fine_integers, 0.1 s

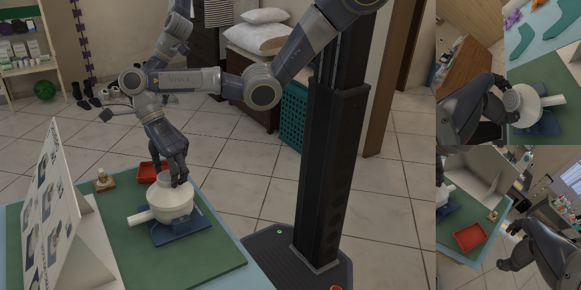R 432 -213 217, 0 0 -100, 100 0 0, 68, tips 15 6 124, 24 88 126, 6 88 125, -10 40 66, -21 39 59. L 500 79 152, 0 0 -100, 28 -96 0, 54, tips 16 -10 125, 25 -80 126, 5 -80 126, -10 -43 56, -22 -42 51. Base. Camera 716 772 666, -39 -76 -52, -88 47 -3
43228,-21269,21681,-22191,-22194,-33,6780,1516,557,12430,2370,8831,12559,578,8844,12534,-975,4015,6633,-2134,3944,5939,50042,7923,15170,-31078,-4441,-37,5444,1646,-1044,12455,2461,-8002,12559,539,-7975,12592,-1008,-4308,5595,-2199,-4166,5094,0,0,0

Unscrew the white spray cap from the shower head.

43240,-21258,21675,-22188,-22193,-33,6768,1531,568,12427,2338,8791,12556,582,8827,12532,-983,4089,6595,-2114,3952,5932,49968,7878,15095,-31296,-2259,33,6436,1583,-680,12455,2409,-8642,12560,539,-8620,12592,-1008,-4058,5945,-2149,-4016,5444,0,9,3
